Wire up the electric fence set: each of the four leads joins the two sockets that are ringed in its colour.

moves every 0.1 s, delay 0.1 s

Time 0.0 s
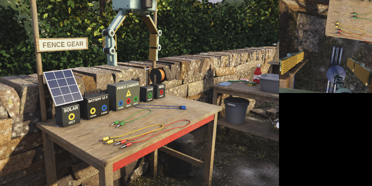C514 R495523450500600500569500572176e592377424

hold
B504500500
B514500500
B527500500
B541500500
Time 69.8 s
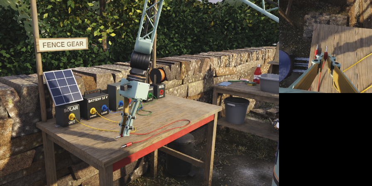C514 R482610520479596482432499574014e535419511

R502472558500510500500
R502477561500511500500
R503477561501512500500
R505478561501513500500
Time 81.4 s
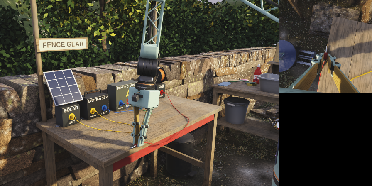C514 R498619508489598486423500563014e530421505

hold
hold
R499488504
R496475509500501500500
R492464519500503500500
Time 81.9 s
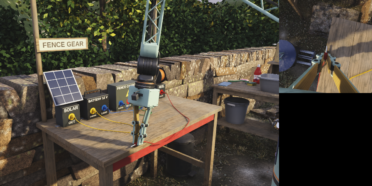C514 R498616509489598487423500564014e530420505

R487464530500506500500
R482467542499509500500
R478471550500512500500
R476475554500513500500
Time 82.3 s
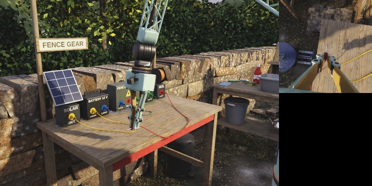C514 R492602522488598487429500571014e539410506

R476476554501514500500
R480478557501516501500
R484481559502518501500
R490487562502521502500
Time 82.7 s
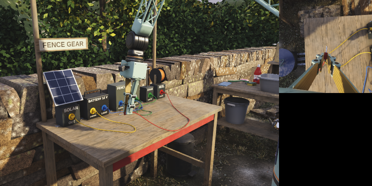C514 R484592545487599489446502584014e545410513

R495492563502524501500
R502498563501526501500
R507502563502528501500
R512506562502529501500
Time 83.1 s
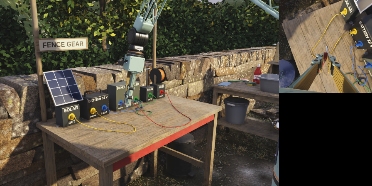C514 R483589571484599494477502597014e550413524

R516509560502530500500
R519513560502530500500
R520515559502531500500
R521515558503531500500
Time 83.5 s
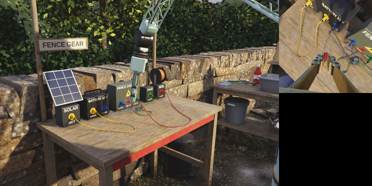C514 R490593596483599501519502598014e555420535

R521516559503531500500
R518517557502529500500
R514520555502527500500
R501525547502519500500
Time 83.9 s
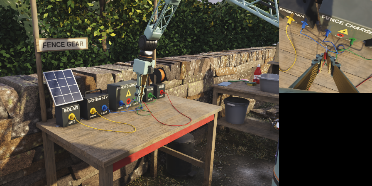C514 R499599620485599508558502582014e560429546

R488527537503511500500
R482522526
R482513518
R488505509
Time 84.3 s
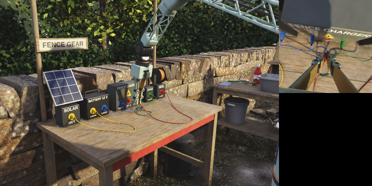C514 R495608634488599510569501573014e558445554

R494503503
R499501499501500501500
hold
hold
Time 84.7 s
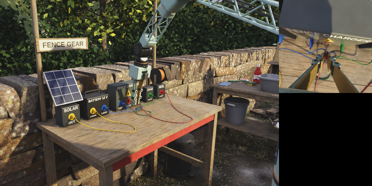C514 R493609636487598512569500572014e556448555

R494500504
R490500507
R489500508
R491500508
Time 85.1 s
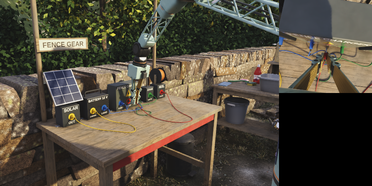C514 R490609638488599511569500572014e556449555

R491499509
R488500511
R487500511
R487500512
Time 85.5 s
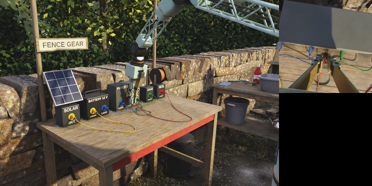C514 R487609641488599511569500572014e554454556

R487500511
R488500511
hold
hold
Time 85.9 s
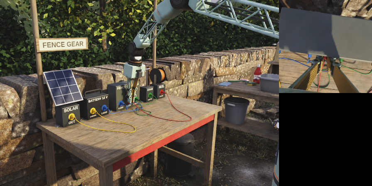C514 R484609643489599510569500572014e553459557

R497500502
R500499499
R501499499
hold
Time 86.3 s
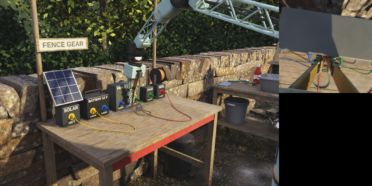C514 R484609643488599512569500572014e553458557

R500499499
hold
R500499499500500500514
hold
hold
